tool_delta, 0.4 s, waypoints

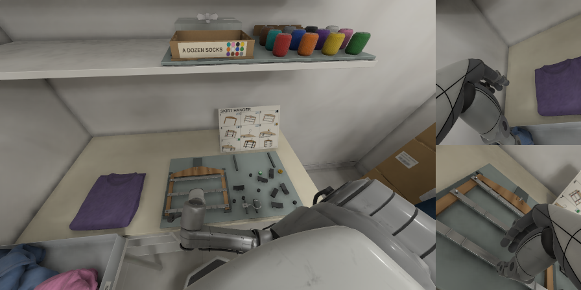R -103 707 283, 1 100 1, -9 -1 100, 24, tips 15 30 134, 25 71 136, 7 71 136, -11 43 71. L -605 364 93, 0 100 0, 48 0 -88, 104, tips 9 10 133, 25 -112 135, 6 -113 135, -11 -113 131. Base. Head -29 46. Camera 1536, 0 72 70, 100 0 0

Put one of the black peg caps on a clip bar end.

R343518500501500510501t500500500i500499500m500501500r500500499 L500500500 B500500500
